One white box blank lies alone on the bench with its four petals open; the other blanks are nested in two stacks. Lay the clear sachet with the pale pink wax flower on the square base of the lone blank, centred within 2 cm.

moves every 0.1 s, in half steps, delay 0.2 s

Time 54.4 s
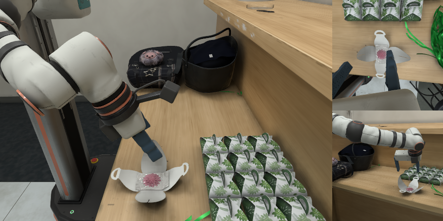C530 R493574334541590512528500404096e418513366

done
